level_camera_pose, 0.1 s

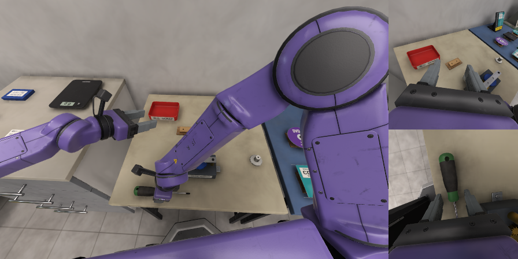R -124 552 148, -32 95 1, 3 0 100, 52. L -164 373 338, 61 47 64, 72 0 -69, 60. Base. Head -8 52. Camera 575, 0 79 62, 100 0 0
R469638287468595501503500600052 L459593335561547564572500431060 B500500500 E500500

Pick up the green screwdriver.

R469639287468595501503500600052
